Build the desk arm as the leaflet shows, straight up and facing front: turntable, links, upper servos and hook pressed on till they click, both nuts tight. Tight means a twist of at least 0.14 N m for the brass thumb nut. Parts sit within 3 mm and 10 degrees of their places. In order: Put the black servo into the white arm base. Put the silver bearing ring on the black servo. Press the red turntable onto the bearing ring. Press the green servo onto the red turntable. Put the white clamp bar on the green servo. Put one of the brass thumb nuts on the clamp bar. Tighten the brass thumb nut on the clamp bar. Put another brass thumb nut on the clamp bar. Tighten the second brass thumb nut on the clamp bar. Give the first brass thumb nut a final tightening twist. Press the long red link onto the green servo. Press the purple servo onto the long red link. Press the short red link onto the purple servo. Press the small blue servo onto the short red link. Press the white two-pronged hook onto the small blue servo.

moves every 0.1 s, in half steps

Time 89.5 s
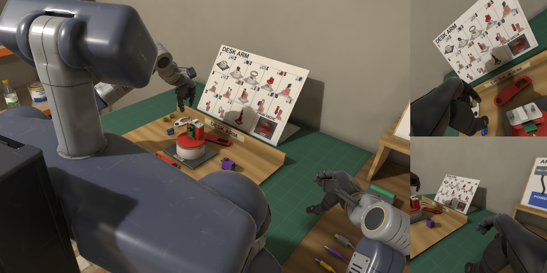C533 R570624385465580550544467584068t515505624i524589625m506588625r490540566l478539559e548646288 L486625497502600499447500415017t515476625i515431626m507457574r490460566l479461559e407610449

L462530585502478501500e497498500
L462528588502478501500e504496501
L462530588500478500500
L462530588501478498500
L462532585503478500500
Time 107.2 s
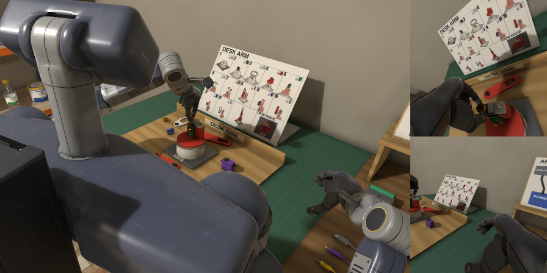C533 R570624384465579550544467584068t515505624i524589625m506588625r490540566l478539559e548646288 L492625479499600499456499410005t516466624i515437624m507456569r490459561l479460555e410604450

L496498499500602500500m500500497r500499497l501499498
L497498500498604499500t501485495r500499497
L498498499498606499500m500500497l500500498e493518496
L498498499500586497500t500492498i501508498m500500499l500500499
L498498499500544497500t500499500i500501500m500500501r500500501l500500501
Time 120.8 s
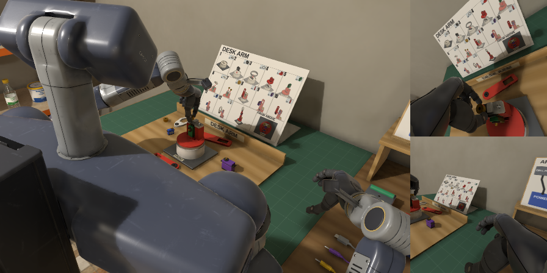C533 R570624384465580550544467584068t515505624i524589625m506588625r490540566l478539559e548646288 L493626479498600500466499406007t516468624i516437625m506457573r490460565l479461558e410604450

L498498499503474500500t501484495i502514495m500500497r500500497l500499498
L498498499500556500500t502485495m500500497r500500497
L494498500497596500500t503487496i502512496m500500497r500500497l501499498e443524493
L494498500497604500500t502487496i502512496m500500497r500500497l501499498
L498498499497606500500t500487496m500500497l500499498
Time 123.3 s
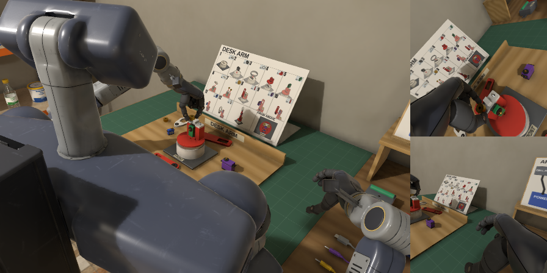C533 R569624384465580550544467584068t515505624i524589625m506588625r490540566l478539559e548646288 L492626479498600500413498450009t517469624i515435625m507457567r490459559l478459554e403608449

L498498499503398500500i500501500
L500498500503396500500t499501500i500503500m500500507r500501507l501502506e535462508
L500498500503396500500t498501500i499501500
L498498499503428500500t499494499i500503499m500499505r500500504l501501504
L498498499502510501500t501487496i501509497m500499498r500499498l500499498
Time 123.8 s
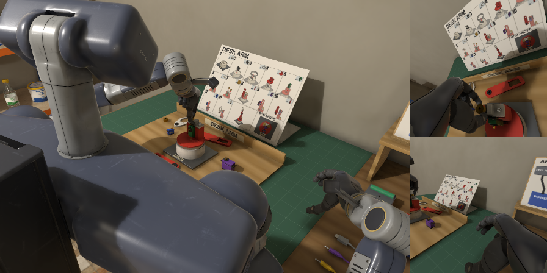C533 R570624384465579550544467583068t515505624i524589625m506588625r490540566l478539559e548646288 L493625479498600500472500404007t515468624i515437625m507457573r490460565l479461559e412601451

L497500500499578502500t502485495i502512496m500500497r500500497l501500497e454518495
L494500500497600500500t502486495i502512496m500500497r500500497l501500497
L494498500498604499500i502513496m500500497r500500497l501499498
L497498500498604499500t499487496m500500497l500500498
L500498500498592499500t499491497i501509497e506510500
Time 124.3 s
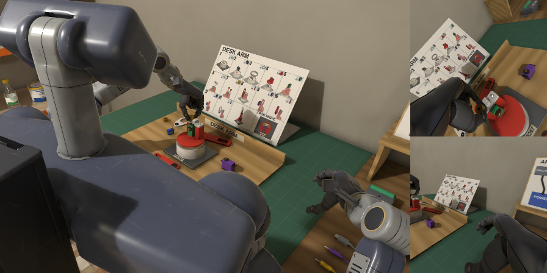C533 R570624385465580550544467584068t515505624i524589625m506588625r490540566l478539559e548646288 L492626479497600500407498464004t516466623i515438624m507456568r490460561l479460555e403608449

L500498500498556499500t500497499i501502499m500500501r500500501l500501501
L498498499501510498500t500501500i500499500m500500502
L498500499503456500500i500499500
L498500499502416501500t499498499i500501500
L498498499501398498500i500501500e519500503
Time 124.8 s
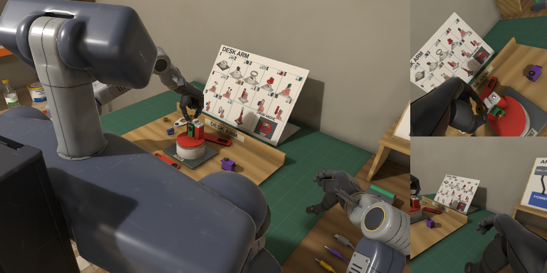C533 R569624384465580550544467584068t515505624i524589625m506588625r490540566l478539559e548646288 L492626479497600500420498440007t517468624i516436624m507456570r490460562l479461556e402606449

L500498497501394498500t499500500i500498501m499500504r500500504l500500503
L500500497503394500500t500493499i501505499m499500503r500500502l500500502
L500498500504408501500t501487497i502511497m500500499r500499499l500499499
L500498500502482501500t501485496i502514496m500500497r500500497l501499497e512490502
L498498499497562500500t501485495m500500497r500500497
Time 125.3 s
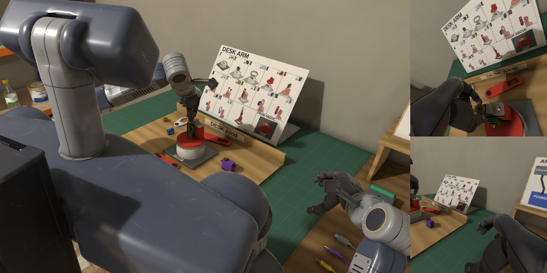C533 R570624384465579550544467584068t515505624i524589625m506588625r490540566l478539559e548646288 L493626479497600500463499407004t515466624i516438625m506456570r490459562l479460556e412604451

L493498499497598500500t502487496i501512496m500500497r500500497l501499498
L494498500498606499500t501486496i501513496m500500497l500500498e455528491
L498498499497606500500m500500497r500500497l500500498
L498498499498600499500t500488496i501511496l500500498
L501498498498566496500t500496499i501504499m500500501r500499500l500499500
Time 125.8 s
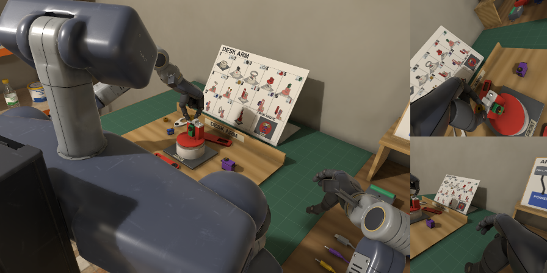C533 R570624385465580550544467584068t515505624i524589625m506588625r490540566l478539559e548646288 L492625479497600501403498474004t517466624i515438625m506456566r490459558l479460553e404610449

L500498500500522497500t500501500i501500500r500500502l500500501
L498500499500468500500t498502500i500498500
L497500497500422500500t498499500i500501500e489486501
L500500497503402500500t499499500i500500499
L500498500503398500500t499499500i500498501m500500506r500500505l500501505
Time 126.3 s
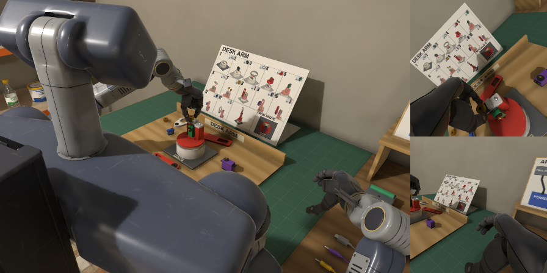C533 R569624384465580550544467584068t515505624i524589625m506588625r490540566l478539559e548646288 L492626479497600500430498428008t516469625i516436624m506456568r491460560l479460554e404608449

L500498500501396498500t500493498i500504499e545466509
L501498498503398500500t501486496i501511497m500500501r499500501l500500501
L500498497503458500500t502483494i502515495m500500497r499500497l501499497
L498498499500544500500
L496500499497592500500t502488496i502511497m500500497r500500497l501499498e446524493
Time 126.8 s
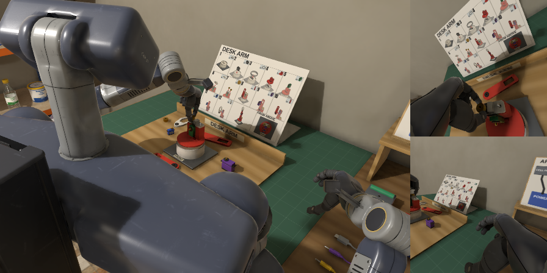C533 R570624384465579550544467584068t515505624i524589625m506588625r490540566l478539559e549646288 L493626479498600500451499413004t516466624i515436625m507457570r490460561l479460555e410604450

L496500499497604500500t501489497m500500497r500499497l500499498
L498498499497604500500t500487496i502513496m500500497l500500498
L500498500497604500500t500485495i502515495m500500497r500499497l500500498
L501498498500578497500m500500497l500499498
L500498497500534497500r500499498e504500501
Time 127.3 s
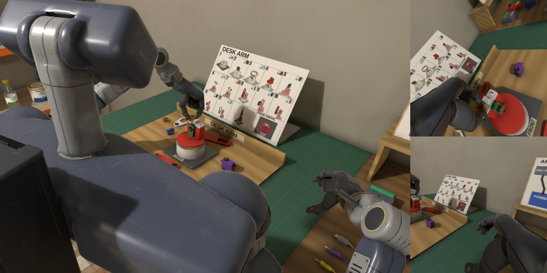C533 R570624385465580550544467584068t515505624i524589625m506588625r490540566l478539559e548646288 L493625479498600500402498478005t516466624i515437624m507456565r490458557l478459552e405610449

L497498497500508500500t499487496i502512497m500499498l500499499
Lt499489497i502510497r500499499
Lt498495499i501505499l500500499
Lt499497499i500503499
Lt501500500i499500500m500501501l500500501
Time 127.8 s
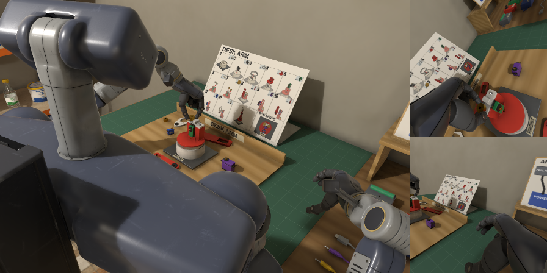C533 R570624385465580550544467584068t515505624i524589625m506588625r490540566l478539559e549646288 L492625479498600500402498480007t516467624i515436625m507455563r490457556l478458551e405609449

L498500499500474500500t501501500i500499500r500501501l500500501
L498500499502432501500i500499500
L500500497503406500500
L500498497503398500500t500498499e516472506
L498498499503396500500i500499500m499500510r500501509l501503508
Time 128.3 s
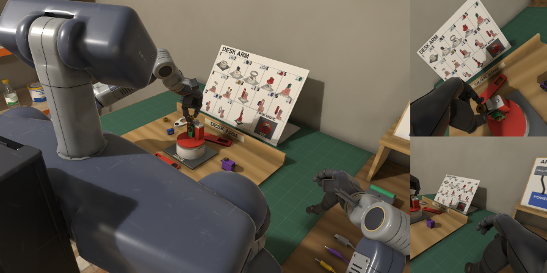C533 R569624384465580550544467584068t515505624i524589625m506588625r490540566l478539559e548646288 L492626479498600499441498419008t516469624i515435625m507457565r490459557l478459552e405606450

L500498500503396500500t500493498i501505499m499500509r500501508l501503507e559466508
L500498500503436500500t501487496i502512497m500499504r500500503l501501503
L498498499502518501500t501483495i502516495m500500497r500500497l501499497
L496498499499580502500r500500497l501499497
L494498500497602500500m500500497r500500497l501499498e451526493
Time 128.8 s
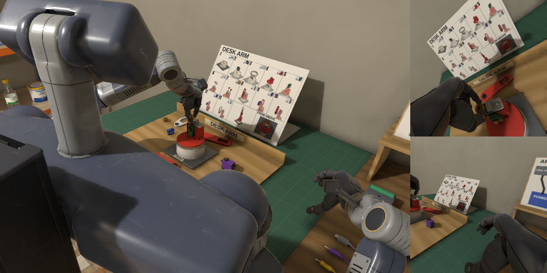C533 R570624384465579550544467583068t515505624i524589625m506588625r490540566l478539559e548646288 L493626479497600500440498420004t516466624i515437624m506457569r490459561l479460555e407605450

L496498502498606499500m500500497r500500497l500499498
L497498500498606499500m500500497
L500498500498590499500t500491497i501508498m500500499r500500499l500500499
L500498500500550497500t500498500i500501500m500500501r500500501l500501501
L498498499501500498500t499501500i500499500m500500502l500500501e494494500
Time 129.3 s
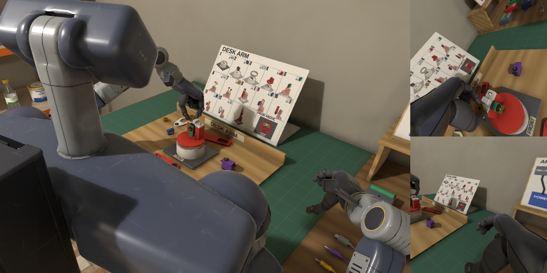C533 R570624385465580550544467584068t515505624i524589625m506588625r490540566l478539559e548646288 L492626479498600500402498478006t517467624i515436625m506457567r490459560l478460554e405609449

L498500499500446500500t498501500i500498500
L498500499503412500500t499499500i500500499r500500501l501500501
L498498499503400500500i500501500
L500498497501396498500t499500500i500502501m500500507r500500506l500501505
L501498498503396500500e558462509
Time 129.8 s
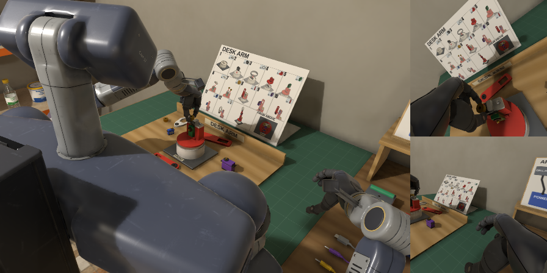C533 R569624385465580550544467584068t515505624i524589625m506588625r490540566l478539559e548646288 L492626479498600500453499412008t515469625i515435625m507457572r490460564l479461557e406604450

L501498498503416500500t500496499i500501500m500499505
L498498499502492501500t502488497i501506498m500499499r500500499l500500499
L496500499499568502500t502485495i502510496m500500497r500500497l501500497e454516495
L494500500497598500500t502489497m500500497
L496498499498604499500t500488497i501511497m500500497r500500497l501499497
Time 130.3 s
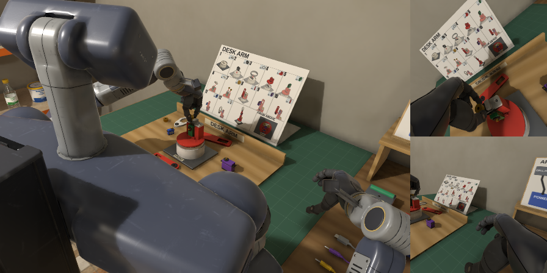C533 R569624384465580550544467584068t515505624i524589625m506588625r490540566l478539559e549646288 L492626479497600500429498429003t516465624i516437624m507456571r490460563l479461556e405604450

L498498499498604499500t500486496i502513496m500500497r500500497
L500498500498598499500t499488497i501511497l500500498
L500498500498564499500t500496499i501504499m500500501r500500501l500501500e510504501
L500498500498520499500t499501500i500499500m500500502l500500502
L498500499500466500500t498502499i501498500l500500502
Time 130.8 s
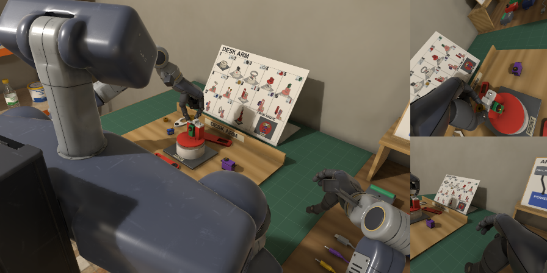C533 R570624385465580550544467584068t515505624i524589625m506588625r490540566l478539559e548646288 L492626479497600500403497474005t519467625i516436625m507456571r491460562l479460556e404608449

L498500499501422498500t498498499i501501500r500500501
L498498499503402500500t498499499i501500500e512498502
L498498499503394500500t498500500i499498500m499500503r499500504l500501503
L501498498503392500500t500494499i500505499m500500502r499500502l500500502
L501498498503400500500t501487496i501511497m500500498r500499498l500500499
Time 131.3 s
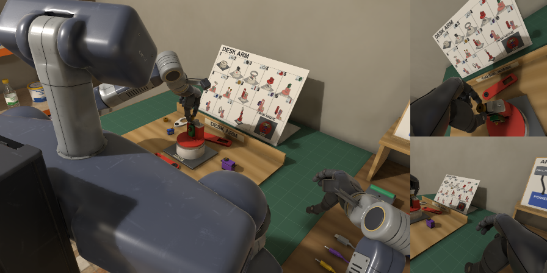C533 R569624385465580550544467584068t515505624i524589625m506588625r490540566l478539559e548646288 L492626479498600500465499406006t514467624i516436625m506456573r490460565l478461558e409605450

L501498498503466500500t502483495i501515496r500500497l501499497
L498498499500550500500m500500497r500500497e466510497
L496500499497594500500t503484495i502514496m500500497r500500497l501499498
L496500499497604500500t501486495i502513496m500500497l500500498
L498500499497606500500t500488496i502512496m500500497r500500497l500500498
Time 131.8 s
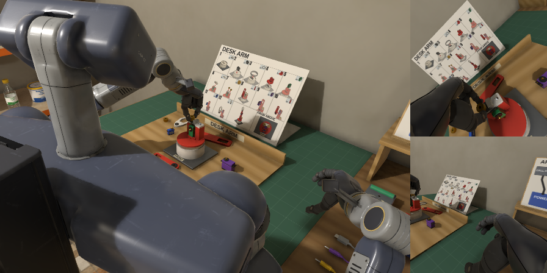C533 R569624385465580550544467584068t515505624i524589625m506588625r490540566l478539559e548646288 L492626479497600500420498440004t516466624i515436625m507456567r490459560l479460554e405608449

L498498499497604500500t499490497i501510497
L498498499498574499500t500495499i501504499r500500499e507502501
Lt501500500i500499500m500500502r500500501l500500501
L498498499500476500500t500501500i500498500m500500502
L498500499502428501500t500499500i500501500r500500501
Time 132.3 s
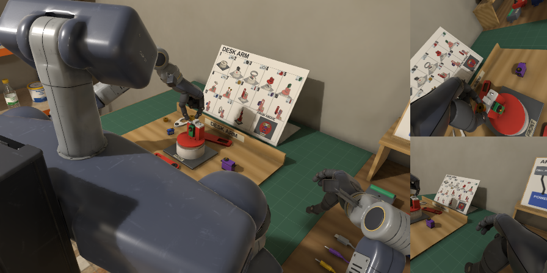C533 R569624385465580550544467584068t515505624i524589625m506588625r490540566l478539559e548646288 L492626479497600500407497463008t516468624i515435625m507456568r490460560l478460554e405610449

L500500497503404500500t500500499i500499500
L500498497504398498500
L500498497503396500500t500493498i501504499m499500506r500500505l501501505e542464509
L500498500503394500500t500487497i501511497m500500503r500500503l501501503
L500498500503442500500t501482495i502516495m500500498r500499499l500499499
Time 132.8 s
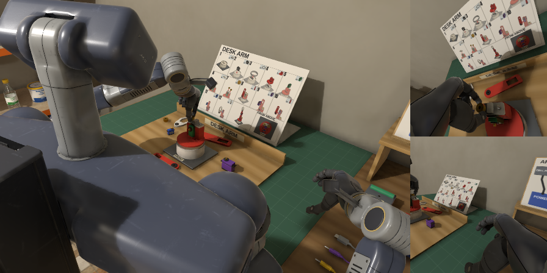C533 R570624384465580550544467584068t515505624i524589625m506588625r490540566l478539559e549646288 L493626479498600500474499404005t514466624i515436625m506456571r490460563l479461557e412603451

L498498499502528501500t502484495m500500497r500500497l501500497
L494500500499586502500t503485495m500500497r500500497l501499498e443522493
L494500500497602500500m500500497r500500497l500499498
L497498500498604499500l500500498
L500498500498604499500t500485495m500500497r500499497l500500498
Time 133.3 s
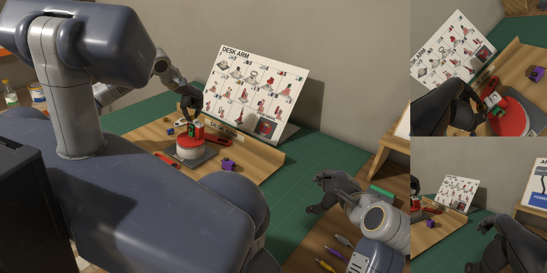C533 R569624385465580550544467584068t515505624i524589625m506588625r490540566l478539559e548646288 L492626479497600500412498452004t517465624i515436625m507456566r491459558l479460553e404608449

L501498498498584499500t500492498i502508498m500500499r500500499
L500498497498544499500t500499500i500501500m500500501r500500501l500500501
L500500497500494500500t500501500i500498500m500500502e494492500
L498500499503442500500t500501500
L498500499503410500500t500499500i500500499r500500501
